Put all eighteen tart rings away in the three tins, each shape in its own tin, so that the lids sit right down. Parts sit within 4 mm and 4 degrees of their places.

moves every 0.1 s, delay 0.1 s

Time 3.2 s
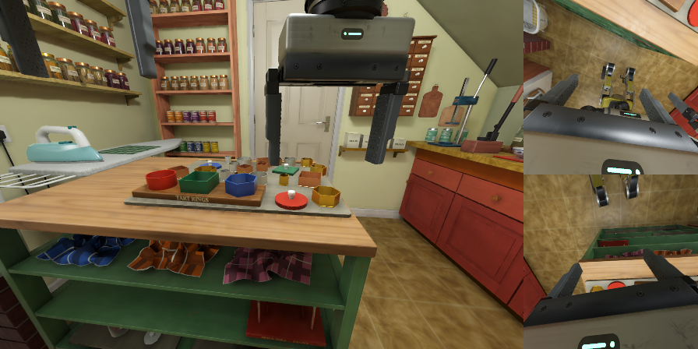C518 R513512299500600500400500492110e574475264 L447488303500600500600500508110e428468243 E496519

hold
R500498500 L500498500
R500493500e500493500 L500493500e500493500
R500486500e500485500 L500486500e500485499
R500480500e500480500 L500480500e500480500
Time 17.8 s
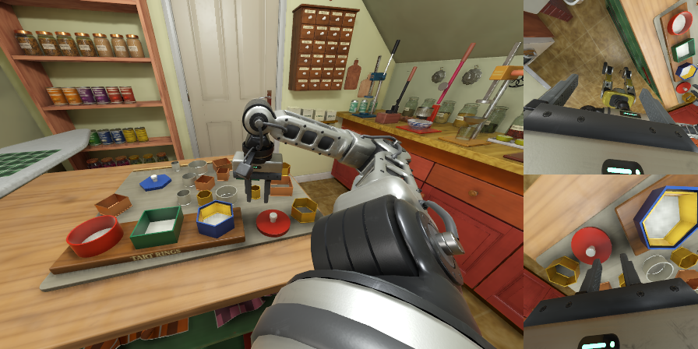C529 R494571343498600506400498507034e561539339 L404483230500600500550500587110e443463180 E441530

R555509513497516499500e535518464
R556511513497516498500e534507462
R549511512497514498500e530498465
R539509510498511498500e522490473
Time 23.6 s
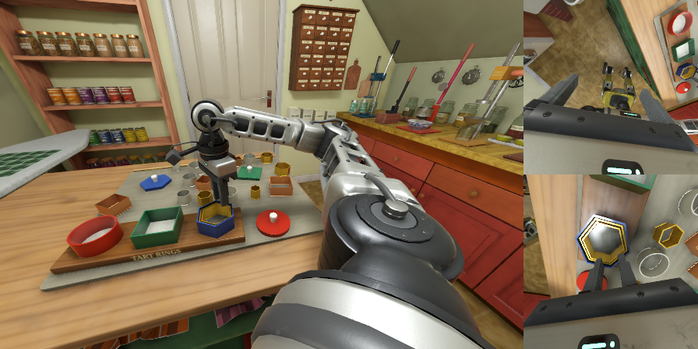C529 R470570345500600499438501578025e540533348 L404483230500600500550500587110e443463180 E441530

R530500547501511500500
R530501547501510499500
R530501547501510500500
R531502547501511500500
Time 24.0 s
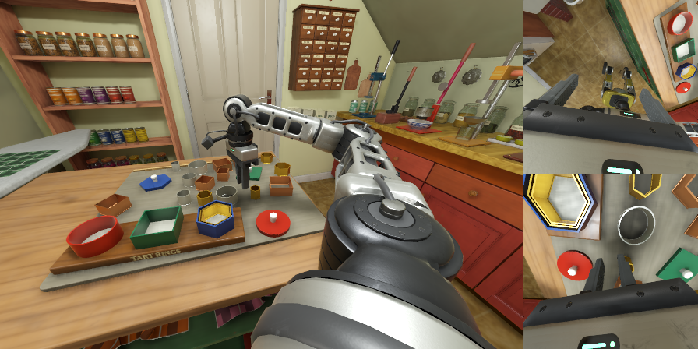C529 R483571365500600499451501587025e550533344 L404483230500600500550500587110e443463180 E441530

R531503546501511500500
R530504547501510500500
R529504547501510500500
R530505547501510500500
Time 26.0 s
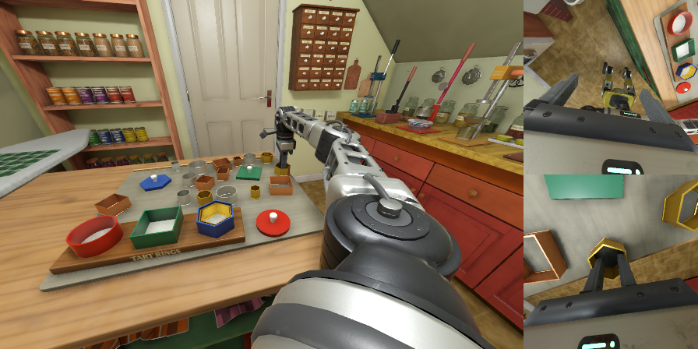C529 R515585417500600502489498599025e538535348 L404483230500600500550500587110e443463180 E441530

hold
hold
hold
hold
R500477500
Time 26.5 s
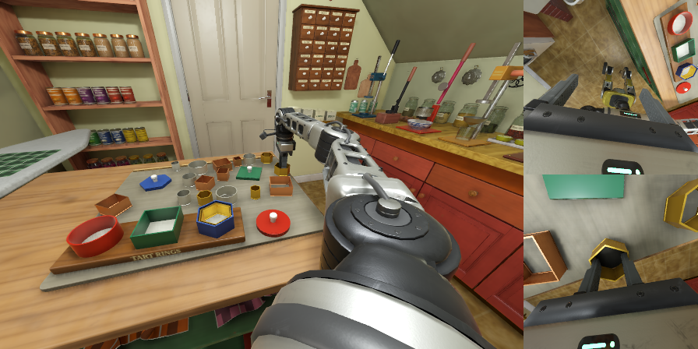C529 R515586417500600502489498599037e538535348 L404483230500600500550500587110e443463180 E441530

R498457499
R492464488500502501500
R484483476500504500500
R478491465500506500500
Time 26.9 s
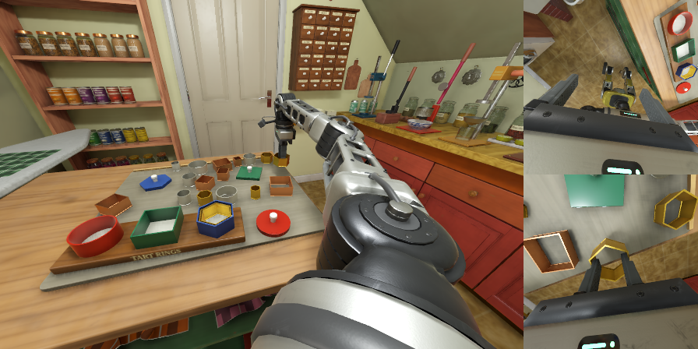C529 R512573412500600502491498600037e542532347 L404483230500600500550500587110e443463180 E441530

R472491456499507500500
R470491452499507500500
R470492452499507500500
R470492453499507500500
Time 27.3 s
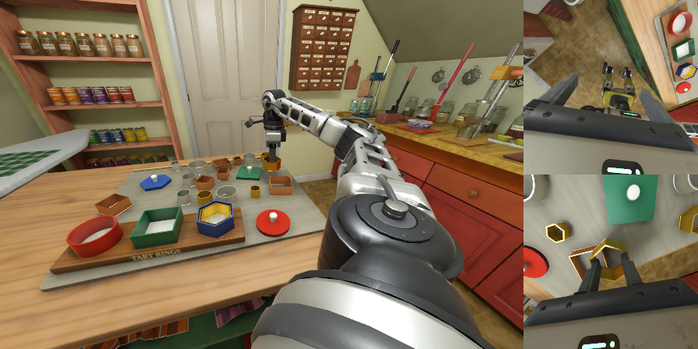C529 R501569395501600502500498600037e549533345 L404483230500600500550500587110e443463180 E441530

R469493452499507501500
R469494452499507501500
R470495452499507500500
R469496452499507500500
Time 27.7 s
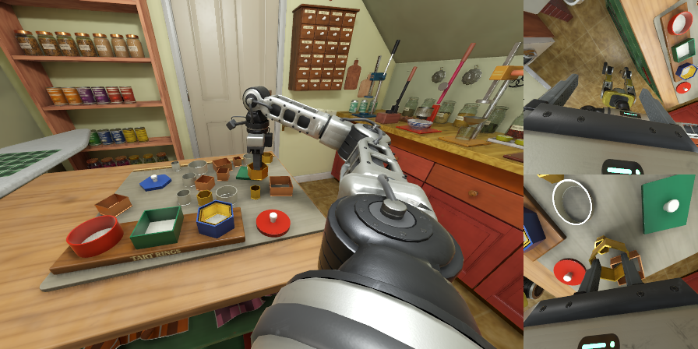C529 R489566375500600502510498599037e551533344 L404483230500600500550501587110e443463180 E441530

R469497452500507500500
R469498452500506500500e482498506
R469498452499506500500e478497507
R469499453499507500500e472497508
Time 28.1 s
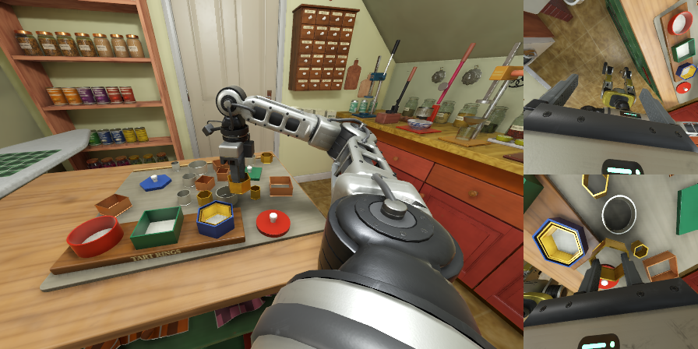C529 R474565351501600502521497598037e542532347 L404484230500600499550501587110e443463180 E441530

R471500455499507500500e470496507
R477500465499505501500e474497505
R485501477499503501500
R493507489500502500500
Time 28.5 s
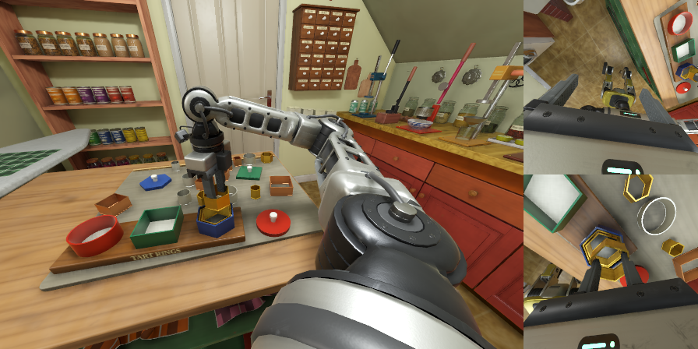C529 R465565336501600502529498596037e532531349 L404483230500600500550500587110e443463180 E441530

R498512496500501500500
R500510500
hold
hold
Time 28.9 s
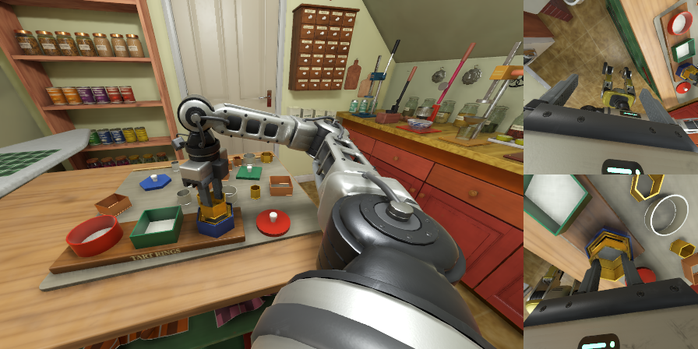C529 R464568335501600502529498596037e532532349 L404483230500600500550500587110e443463180 E441530

hold
R500503500
R501509500
R501521500
R500530500
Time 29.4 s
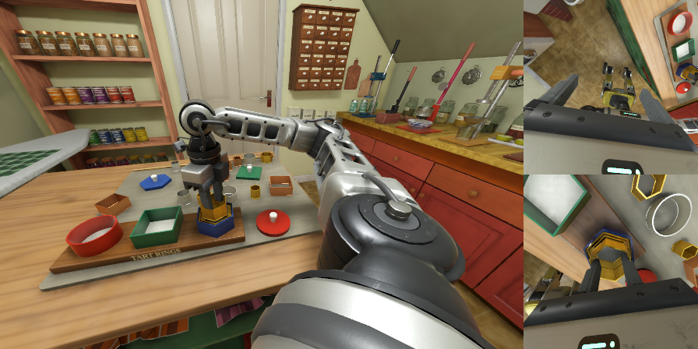C529 R464573335501600502529498596037e533533349 L404483230500600500550500587110e443463180 E441530

R500524500
R500513500
R500505500
hold
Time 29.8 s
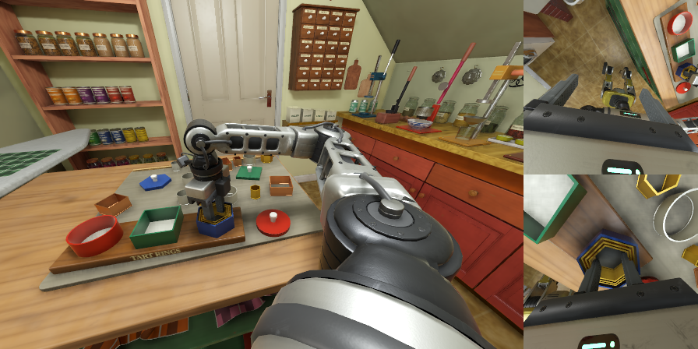C529 R464580335501600502529498596037e534535349 L404483230500600500550500587110e443463180 E441530

hold
R500501500500499500490
hold
R500501500500500500500
hold
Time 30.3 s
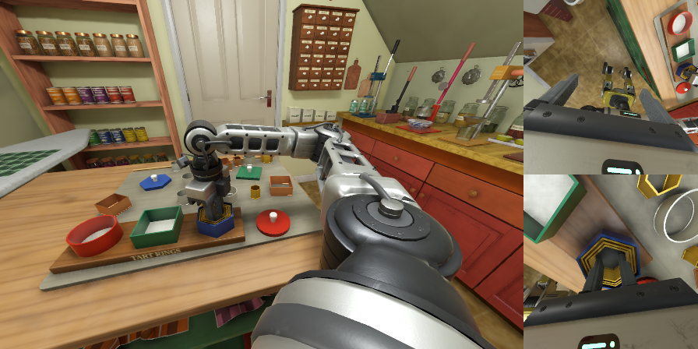C529 R464580335501600502529498596027e534535349 L404483230500600500550500587110e443463180 E441530

R500496500
R500481500
R501468503500501500500
R506475517503506500500
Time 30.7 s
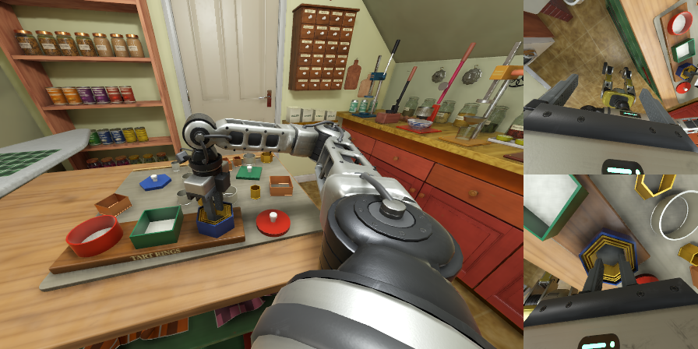C529 R464573335501600502530498596027e533533349 L404483230500600500550500587110e443463180 E441530

R511489534505511500480
R516497546507515501500
R518499552508517502500
R518499553509517503500
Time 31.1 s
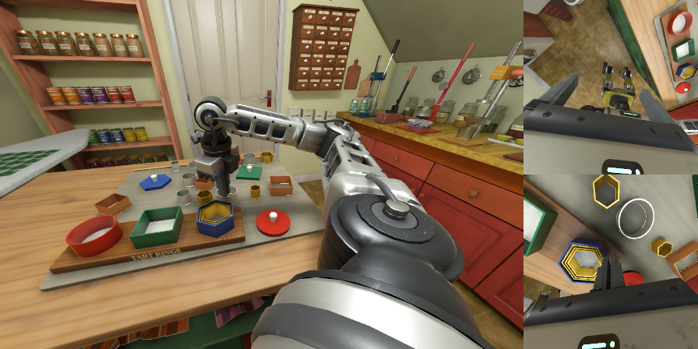C529 R469570350501600510546491589004e538533348 L404483230500600500550500587110e443463180 E441530

R518499553509517503500
R517500554509517503500
R517501554509517504500
R518502554509517505500
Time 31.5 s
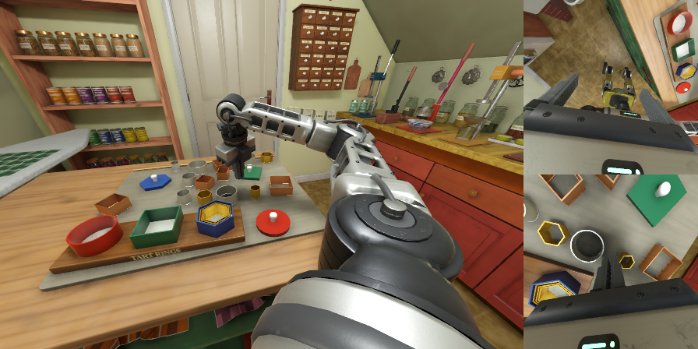C529 R477570377500597524570483570004e545533346 L404483230500600500550500587110e443463180 E441530

R518502553509517505500
R518502553509517505500
R517503554509517506500
R517504554509516507500
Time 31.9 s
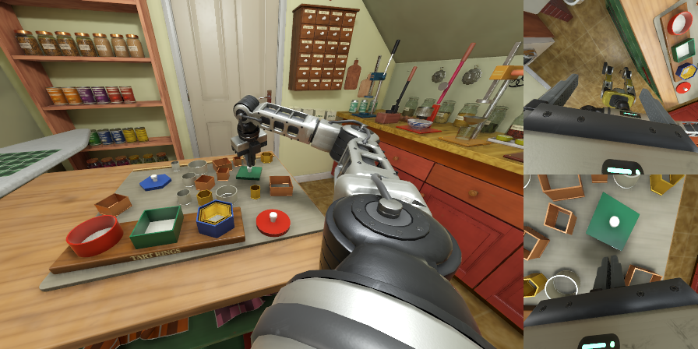C529 R485571400500594535586482547004e547534346 L404483230500600500550500587110e443463180 E441530

R517504554509516507500e496499501
R517504554509516508500e493499504
R516505553509515509500e489501505
R516507553509515509500e485503506
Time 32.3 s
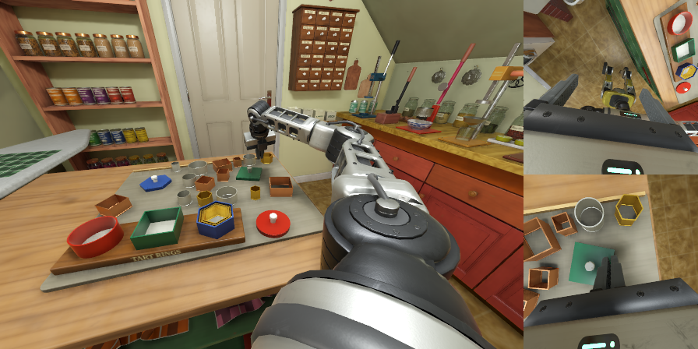C529 R491573421499589545596488527004e545534346 L404484230500600500550500587110e443463180 E441530

R515507552510515509500e481503506
R513506544508512508500e480502505
R509504533506509506500
R504502518504505504500
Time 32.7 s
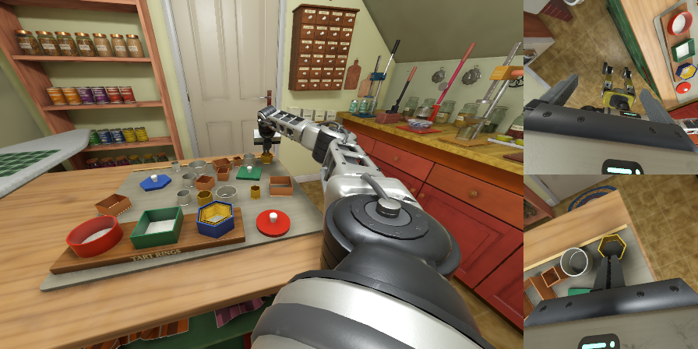C529 R498576442499583556600499505004e535535349 L404483230500600500550500587110e443463180 E441530

R500501506
hold
hold
hold
hold
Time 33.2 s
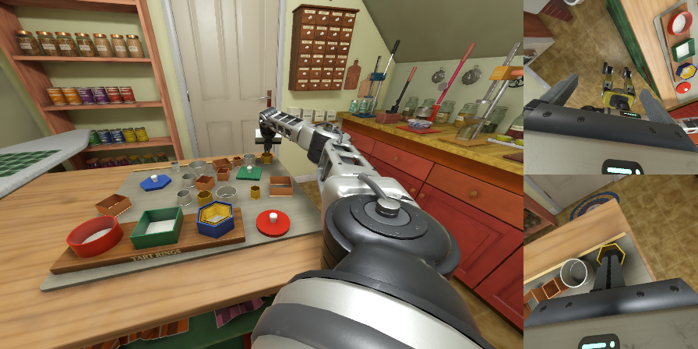C529 R499576444498582557600500503004e534536349 L404483230500600500550500587110e443463180 E441530

R499514508
R499526515
R499524513
R500513507500500500520
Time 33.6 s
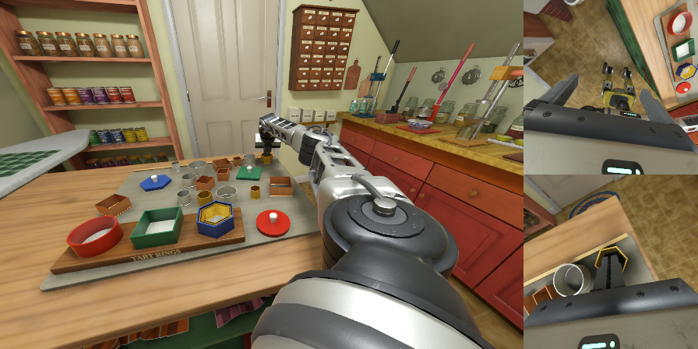C529 R498583448498582557600500503004e528537350 L404483230500600500550500587110e443463180 E441530

hold
R500501501
hold
hold
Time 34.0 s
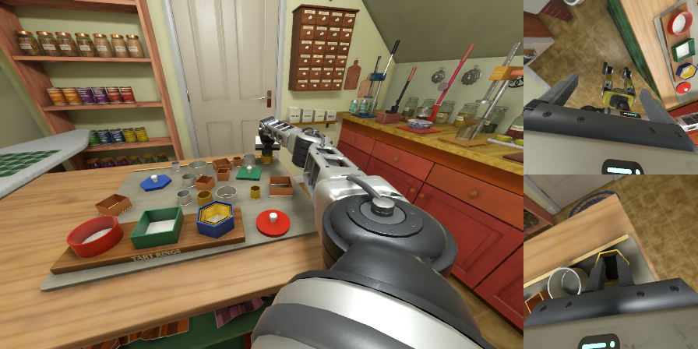C529 R498585449498582557600500503021e524539350 L404483230500600500550500587110e443463180 E441530

hold
R500478500
R499458498
R496464488500495500500
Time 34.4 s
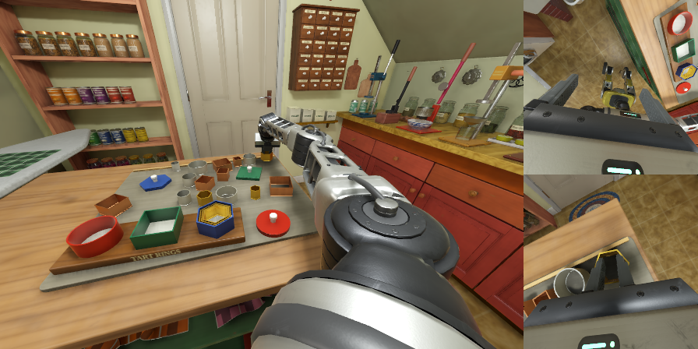C529 R498579449498582557600500503021e524537350 L404483230500600499550501587110e443463180 E441530

R493483477500489500500
R492494471500486500500
R489496464500483500500
R487494459500481500500
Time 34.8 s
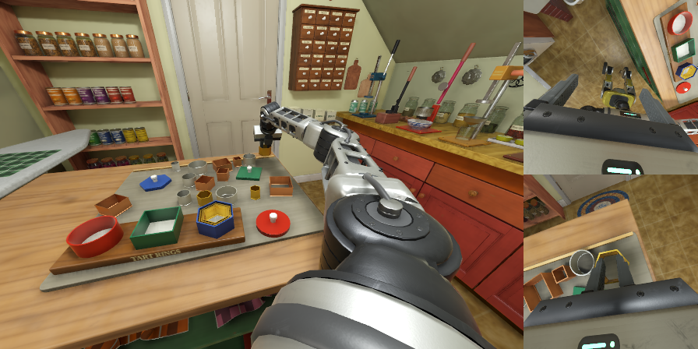C529 R495571439489582556598500519021e538534348 L404483230500600500550500587110e443463180 E441530

R486494457499480500500
R486495458499479500500
R486496458499480500500
R486496457499480500500
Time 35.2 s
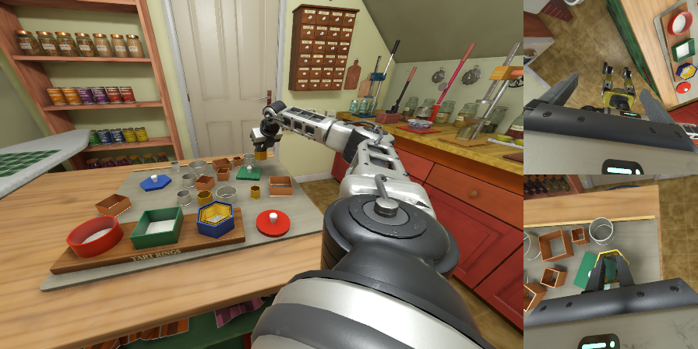C529 R490569421474582551588499547021e553533343 L404483230500600500550500587110e443463180 E441530

R486496457500480501500
R486496458500480501500e518500489
R486497458499479500500e515502491
R485497458499479500500
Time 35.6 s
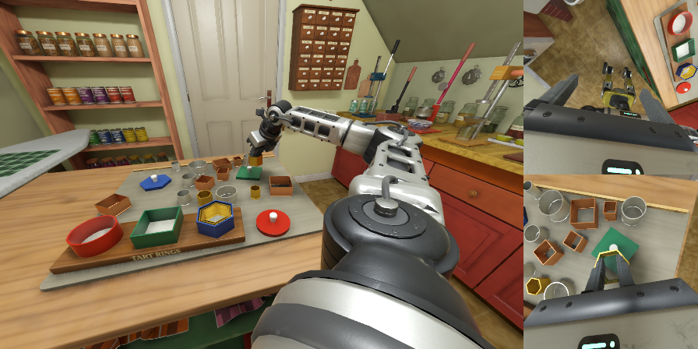C529 R484566403460582541571499570021e563532338 L404483230500600500550500587110e443463180 E441530

R486497457499480500500
R487497457499480500500
R486498458499480500500
R486499459500481500500
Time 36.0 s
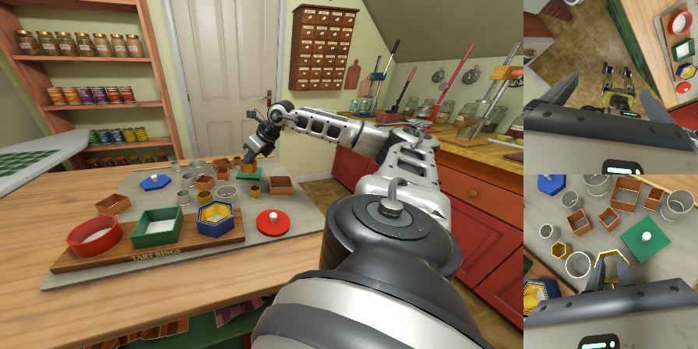C529 R479565384449582527547500588021e567532334 L404483230500600500550500587110e443463180 E441530

R486499458500481500500
R486498458499480500500
R487498458499480500500e501504501
R486499459500480500500
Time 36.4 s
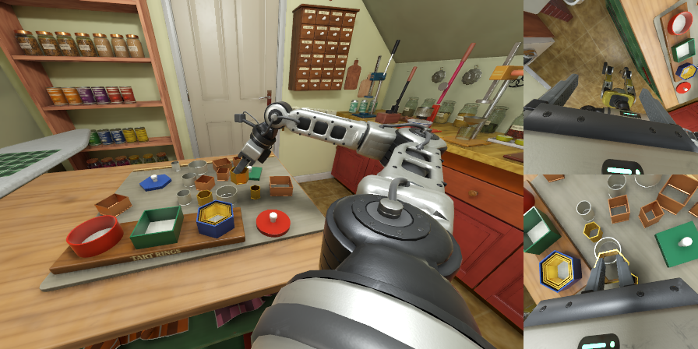C529 R473564366444582511519500598021e569532333 L404483230500600500550500587110e443463180 E441530

R486500459500480500500
R487501458499481500500
R487501459499481500500
R488503464500483500500
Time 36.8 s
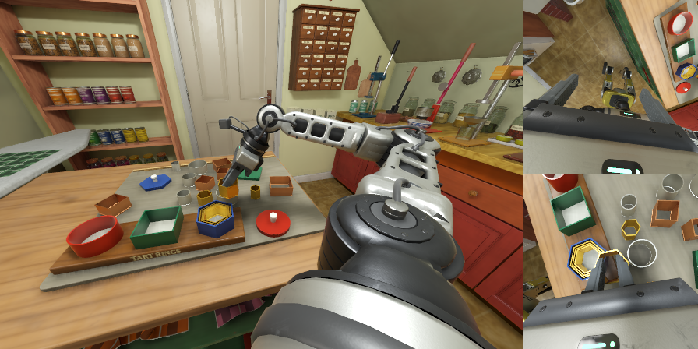C529 R467564346444582492486500599021e567533334 L404483230500600500550500587110e443463180 E441530

R493508480500490500500
R498511494
R500508500
hold
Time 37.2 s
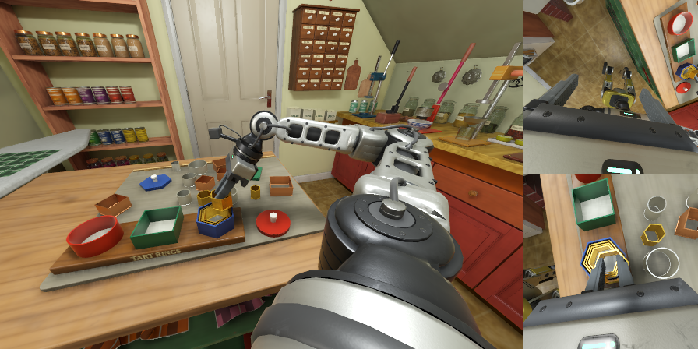C529 R465568340445582487477500597021e566533335 L404483230500600500550500587110e443463180 E441530

hold
R495499492501500500500
R490499484
R490501484501500500500
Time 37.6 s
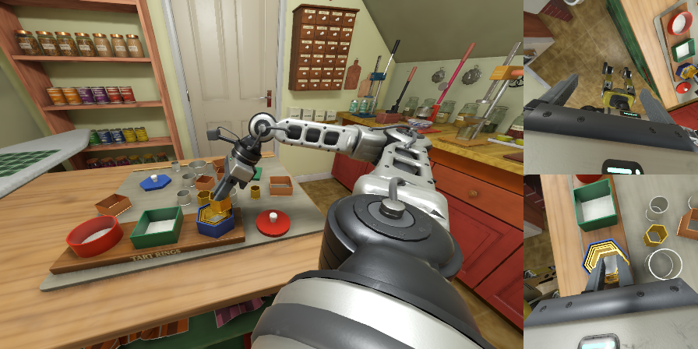C529 R464568338444582488477499597021e565533335 L404483230500600500550500587110e443463180 E441530

R493503490
R497504496
R499507499
R500519500
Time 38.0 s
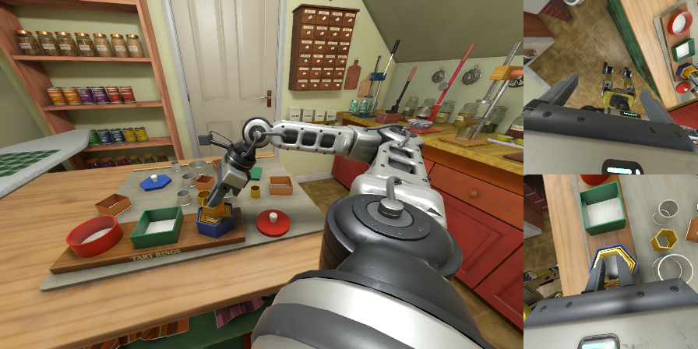C529 R461570334444582488478499597021e563533337 L404483230500600500550500587110e443463180 E441530

R500528500
R501524500
R501513500
R500505500
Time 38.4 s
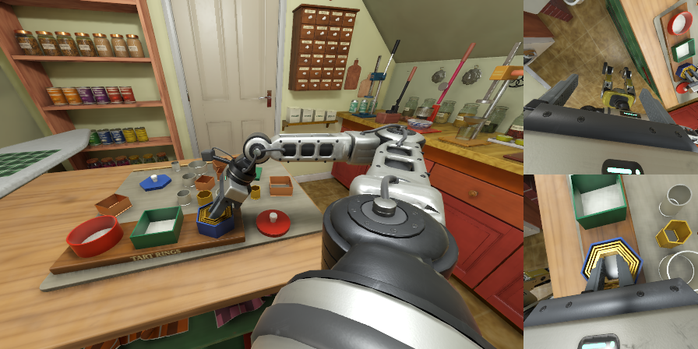C529 R461579334444582488477499597021e564532337 L404483230500600500550500587110e443463180 E441530

hold
hold
hold
R500501500500500500490
R500501500500500500490
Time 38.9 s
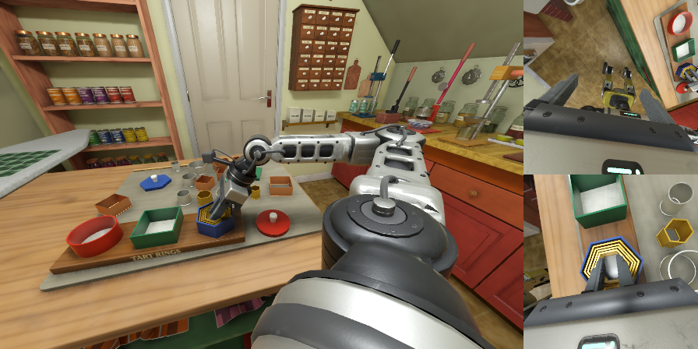C529 R461579334444582488477499597011e564532337 L404483230500600500550500587110e443463180 E441530

R500501500500500500497
R500500500
hold
hold
R500490500
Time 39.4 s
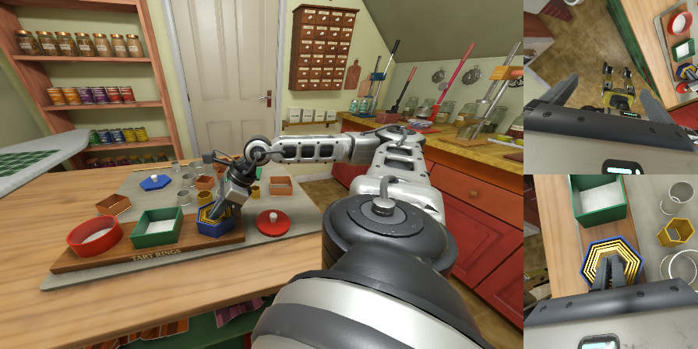C529 R461580334444582488477499597007e564532337 L404483230500600500550500587110e443463180 E441530

R500472500
R497470506501500497500
R492484516503498491500
R488498525505496486500
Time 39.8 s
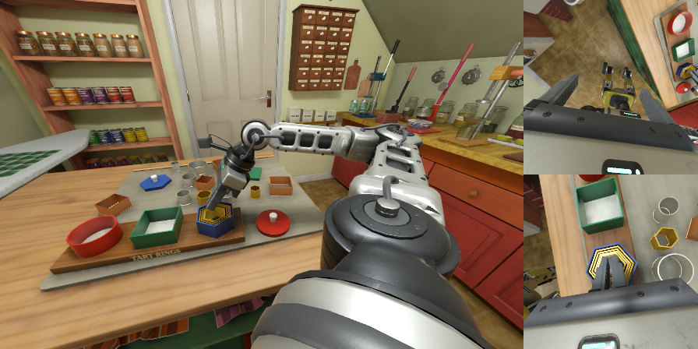C529 R460570336447584489477498597007e562532338 L404483230500600500550500587110e443463180 E441530

R485503531506496484500
R484504532505496483500e451500520 Le500500500
R484506532505495482500e449497516
R485509532506495481500
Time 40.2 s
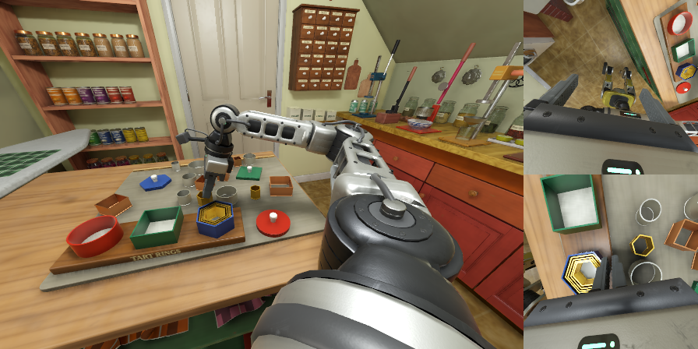C529 R454571349470595493470498595007e544533347 L404483230500600500550500587110e443463180 E441530

R485514532505495481500
R487514528504495484500
R490511521504496488500
R494507513503498492500
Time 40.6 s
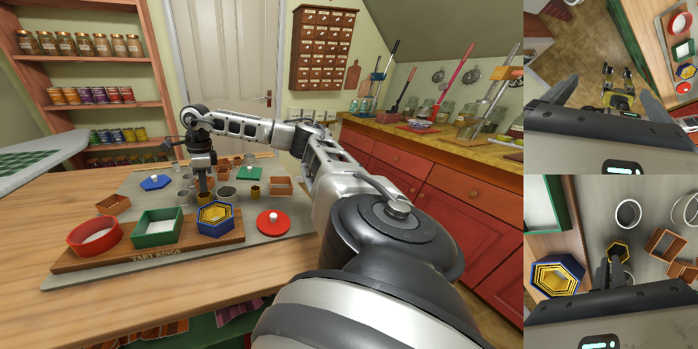C529 R447577362497600499462500592007e519533350 L404483230500600500550501587110e443463180 E441530

R498503506
hold
hold
hold
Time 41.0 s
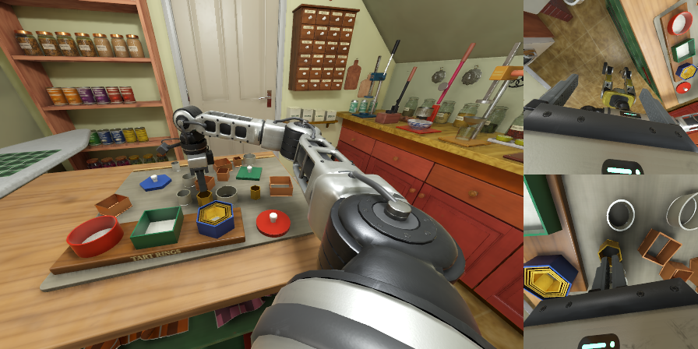C529 R447578364500600500461500592007e517533350 L404483230500600500550500587110e443463180 E441530

R500514500
R500526500
R500523501
R500513501500500500513
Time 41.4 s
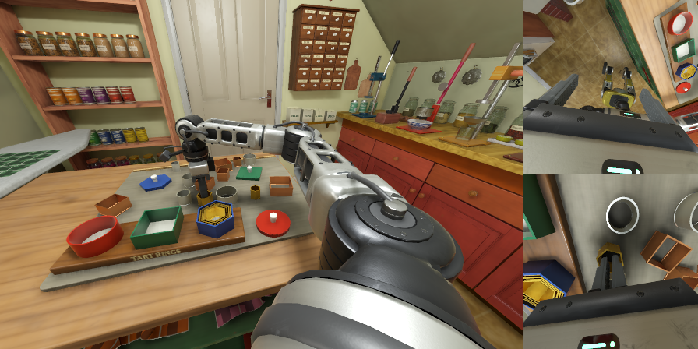C529 R447585364500600500461500592007e517535350 L404483230500600500550500587110e443463180 E441530

hold
R500501499
hold
hold
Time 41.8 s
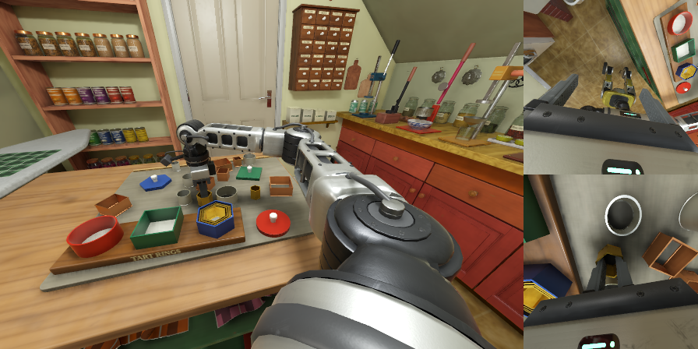C529 R447587364500600500461500592019e517536350 L404483230500600500550500587110e443463180 E441530

hold
R500476500
R501456498500499500500
R506460489500496500500
R512476478500492500500
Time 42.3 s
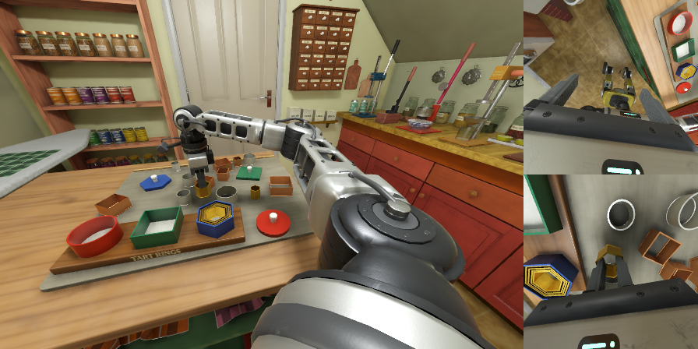C529 R448573362500600500459500591019e518532350 L404483230500600500550500587110e443463180 E441530

R519483468500488500500
R523483460500486500500
R526487455500485499500
R526492455500485499500
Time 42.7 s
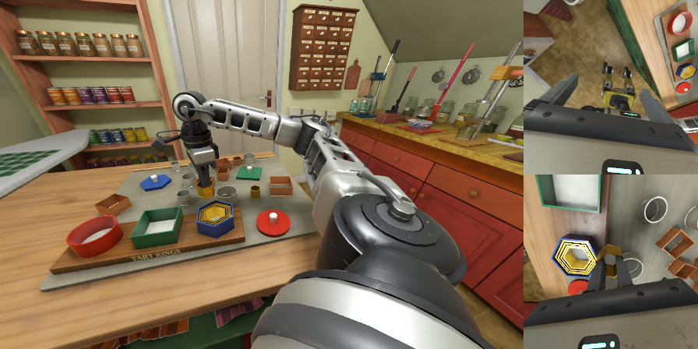C529 R456567348499600501444499583019e525531350 L404483230500600500550500587110e443463180 E441530

R520496465499488500500
R513499477499493500500
R506507488499497499500
R502512496
